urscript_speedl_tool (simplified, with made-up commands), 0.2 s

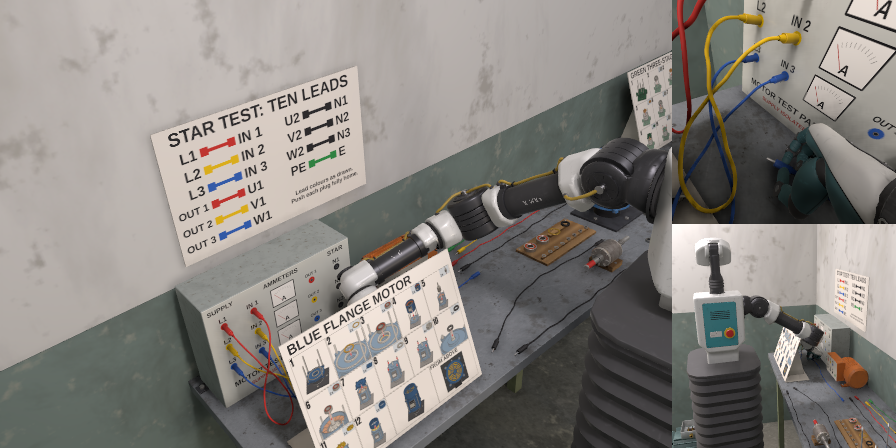R -132 999 982, -16 94 -29, -85 1 52, 0, tips 18 36 105, 19 56 107, 7 45 63, -10 41 57, -22 41 51. Base. Camera 1004, -5 52 85, 100 9 0

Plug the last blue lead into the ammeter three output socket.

speedl(in_tool([0.029, -0.024, -0.072, 0.16, 0.14, 0.28]), a=5)
rq_move(255)
set_thumb([0.000, 0.000, 0.000])
set_index([0.000, 0.000, 0.000])
set_middle([0.000, 0.000, 0.000])
set_ring([-0.005, 0.008, -0.004])
set_little([-0.003, 0.008, 0.000])
set_base([0.000, 0.000, 0.00])
